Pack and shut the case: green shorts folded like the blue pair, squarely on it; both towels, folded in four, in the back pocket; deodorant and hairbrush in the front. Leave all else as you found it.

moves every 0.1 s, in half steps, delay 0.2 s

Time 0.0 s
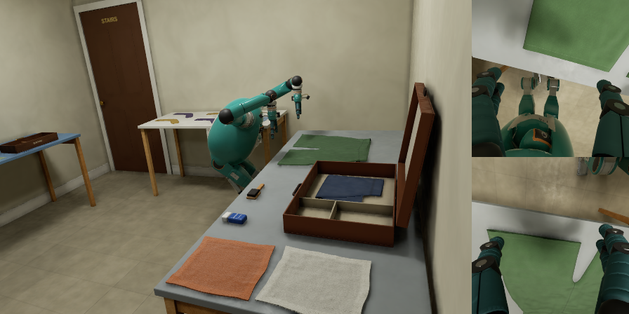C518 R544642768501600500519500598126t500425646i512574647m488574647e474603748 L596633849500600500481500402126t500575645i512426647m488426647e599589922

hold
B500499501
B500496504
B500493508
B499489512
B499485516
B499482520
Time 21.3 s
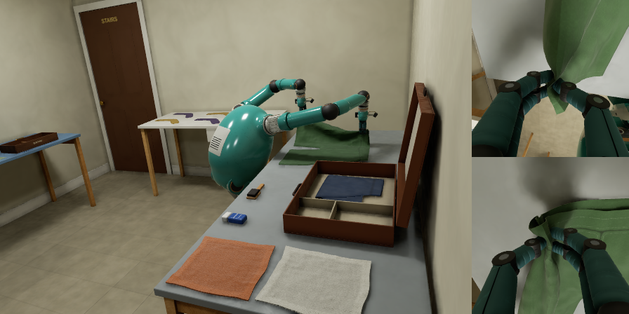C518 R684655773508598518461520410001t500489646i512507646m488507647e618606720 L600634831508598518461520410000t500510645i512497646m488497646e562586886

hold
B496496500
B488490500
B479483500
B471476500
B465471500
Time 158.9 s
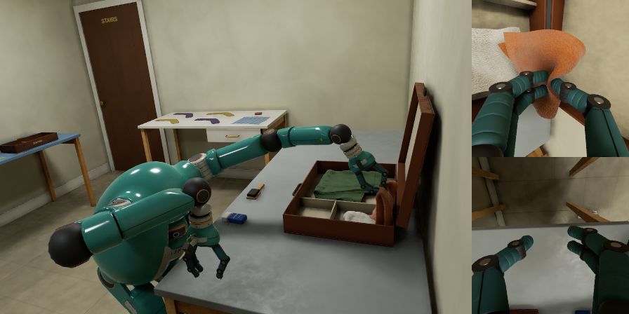C518 R465645444500600500408500540047t500467645i512531647m488532647e399597412 L612635527552582478576443467002t500509643i512489645m488491645e526601587

L497520503
L494520504
L490520504499500502500
L484518506500500504500
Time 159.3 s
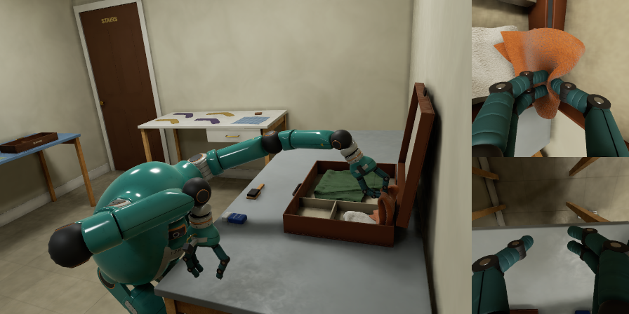C518 R465645444500600500408500540047t500467645i512531647m488532647e399597412 L613639526554581477575442468002t500509643i512489645m488491645e526603588

L481518509501500507500
L481518509503500508500
L482518507504500506500
L482518507502500505500
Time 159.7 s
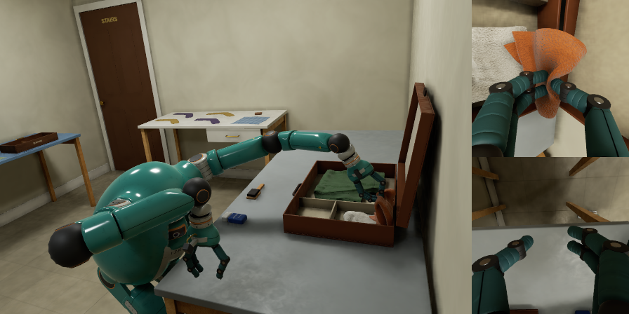C518 R465645444500600500408500540047t500467645i512531647m488532647e399597412 L610643527551583478576444467002t500509643i512489645m488491645e527604592

L479520509501500507500
L478520510503498508500
L477520512503498508500
L476522511503500508500
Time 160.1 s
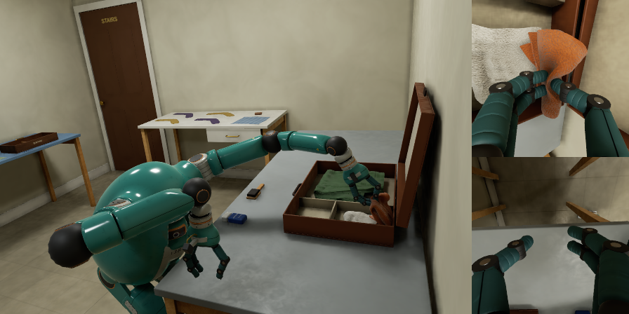C518 R465645444500600500408500540047t500467645i512531647m488532647e399597412 L605647529547586479579448466002t500509643i512489645m488490645e527604595

L476522511503500508500
L476522511503500508500
L476522510503500508500
L478522510503500508500
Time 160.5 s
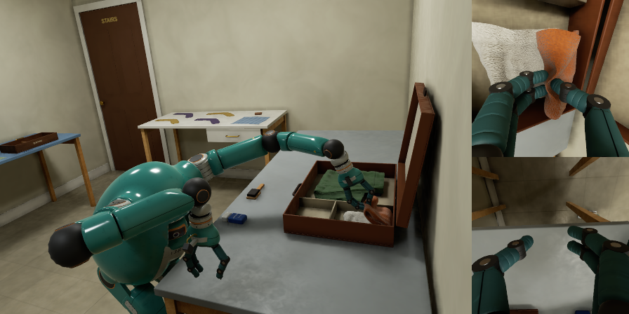C518 R465645444500600500408500540047t500467645i512531647m488532647e399597412 L600652532543589482581454465002t500509643i512489645m488490645e527605599

L478520510503500508500
L478520510503500508500
L478520510503500508500
L478520510503500508500
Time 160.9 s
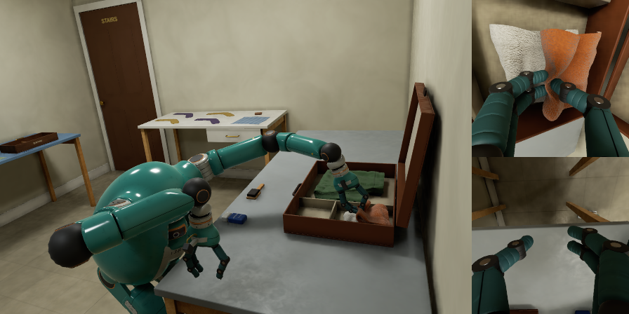C518 R465645444500600500408500540047t500467645i512531647m488532647e399597412 L595657534538591484584459464002t500508643i512489645m488490645e526606601

L481518509503500508500
L481518509503500508500e498496506
L482518507
L484516506502500505500
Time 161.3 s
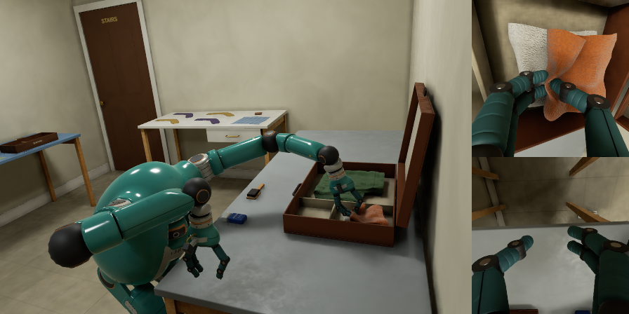C518 R465645444500600500408500540047t500467645i512531647m488532647e399597412 L591661536533593486586464463002t500508643i512489645m488490645e526606603

L491510505
hold
hold
hold
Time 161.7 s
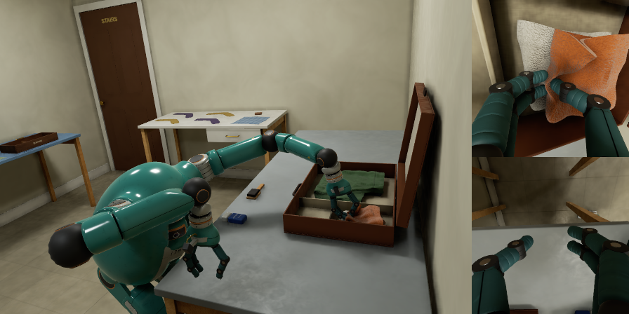C518 R465645444500600500408500540047t500467645i512531647m488532647e399597412 L588664538529595488587468462002t500508643i512489645m488490645e526606605

hold
Lt500478486i500519491m500519490
L500500500t500495496i500504497m500504497
Lt500516502i500486501m500485501
Lt500523503i500480502m500479501
Lt500525503i500480502m500479501
Lt500520502i500489501m500489501
Lt500512500i500496500
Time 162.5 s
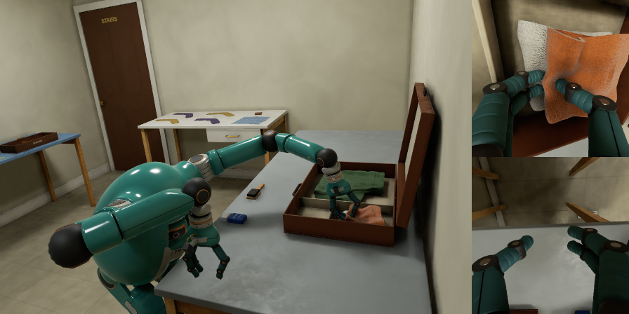C518 R465645444500600500408500540047t500467645i512531647m488532647e399597412 L587664538529595488587468462024t500520644i512479646m488479646e526606605

Lt500501500m500501500
Lt500495500m500501500
L500498500t500494500
hold
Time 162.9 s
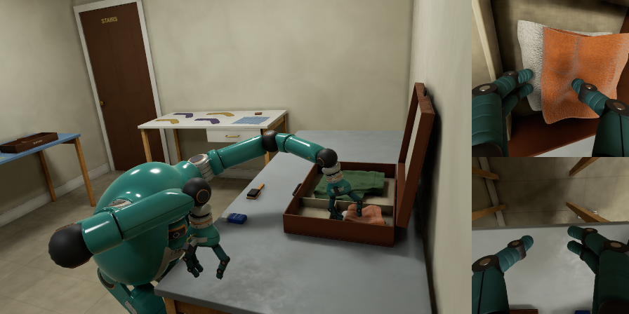C518 R465645444500600500408500540047t500467645i512531647m488532647e399597412 L588664538529595488587468462053t500538645i512469647m488468647e526606605

L500496500
hold
hold
L500498500
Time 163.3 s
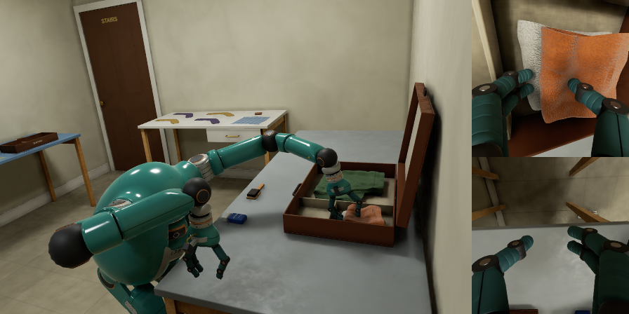C518 R465645444500600500408500540047t500467645i512531647m488532647e399597412 L588663538529595488587468462047t500533645i512468647m488469647e526606605

hold
L501498498
hold
L500494500
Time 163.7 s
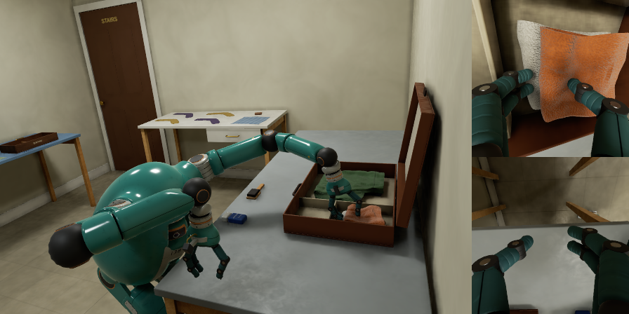C518 R465645444500600500408500540047t500467645i512531647m488532647e399597412 L588663538529595488587468462047t500533645i512468647m488469647e526606605

L499484502
L499478502501500503500
L500476500
L500478500
